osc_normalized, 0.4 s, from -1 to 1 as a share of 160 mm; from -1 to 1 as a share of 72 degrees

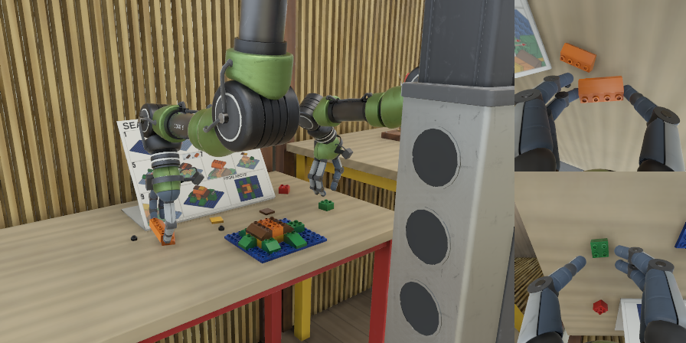R 530 -162 64, 0 0 -100, -31 95 0, 41, tips 0 -30 145, 12 29 147, -12 29 147. L 448 321 66, 28 7 -96, -96 -3 -28, 63, tips 0 40 145, 12 -46 147, -12 -35 146. Base. Camera -451 475 438, 88 -38 -27, -40 -92 -1

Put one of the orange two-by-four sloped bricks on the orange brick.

[0.000, 0.000, 0.000, 0.000, 0.000, 0.000, 0.34, 0.000, 0.000, 0.000, 0.000, 0.000, 0.000, 0.000, 0.000, 0.000, -0.110, -0.475, 0.048, -0.132, 0.075, 0.454, 0.23, 0.000, 0.000, 0.000, 0.000, 0.000, 0.000, 0.000, 0.000, 0.000, 0.000, 0.000, 0.000]
